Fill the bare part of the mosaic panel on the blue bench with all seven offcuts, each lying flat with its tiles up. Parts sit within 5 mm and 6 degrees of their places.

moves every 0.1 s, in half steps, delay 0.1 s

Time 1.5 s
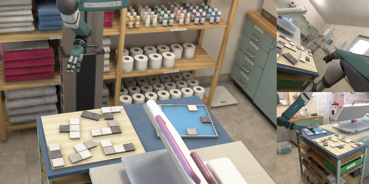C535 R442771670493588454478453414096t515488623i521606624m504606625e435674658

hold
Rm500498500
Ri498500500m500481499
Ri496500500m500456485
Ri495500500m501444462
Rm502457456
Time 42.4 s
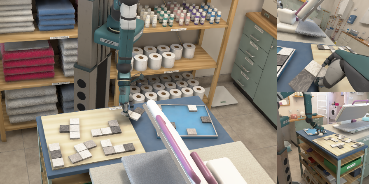C535 R519797623536593488468500405025t515519624i514574625m506545562e505662667

R631500482500472498500
R631500482500474500500
R631500482500474500500
R631500484500476498500
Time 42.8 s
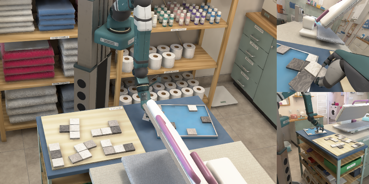C535 R550797618537593497491500400025t515519624i514574625m506545562e520664669

R631502484500478498500
R631502482500480498500
R629502482500480498500
R629500482500482500500
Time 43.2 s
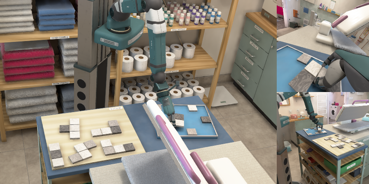C535 R574798615538593502505500400025t515519624i514574625m506545562e532669671

R629500482500482500500
R623502484498484498500
R607502485498488498500
R585500489500490498500
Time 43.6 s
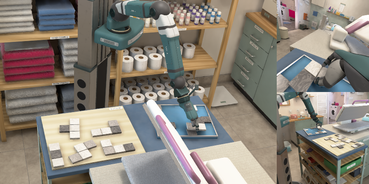C535 R601799611537593507519500402025t515519624i514574625m506545562e543678674

R556498492
R528498496
hold
hold
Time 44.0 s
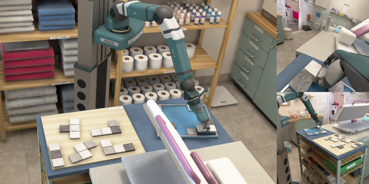C535 R614799609537592509523500403025t515519624i514574625m506545562e548684675

hold
R502498498
R502500498
R500506498
R500510498
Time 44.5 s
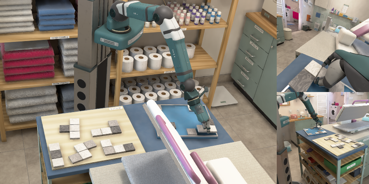C535 R615799609537592509523500403025t515519624i514574625m506545562e548684675

R500512500
R500514500
R500512500
R500506500t502523495i504479495
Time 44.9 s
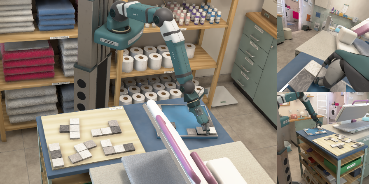C535 R615802609537592509523500403025t515519624i514574625m506545562e548687674

Rt500508499i501493499
R500502502t500499500i500501500
Rt500497500i499503500
Rt501496500i499506500
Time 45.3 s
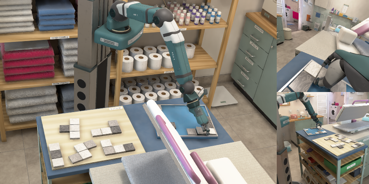C535 R614803609537592509523500403028t515516625i514574625m506545562e549687674

Rt501495500i500508500m500499505
Rt500496500i500509500m500499506
Rt500498500i501505500m500500506
Ri501500500m500500506
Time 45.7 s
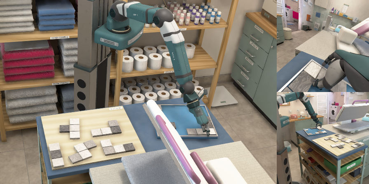C535 R615803609537592509523500403036t515512625i514582625m506544567e549688674

Rt500501500i501498500m500500506
hold
Rm500500503
hold
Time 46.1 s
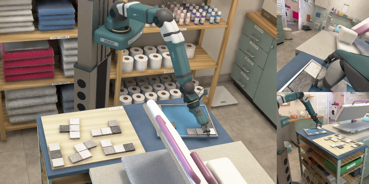C535 R615803609537592509523500403035t515512625i515581625m506544573e549688674

hold
R500494500
R500486498t500498500i500502500
R496480498
R488480497498498502500
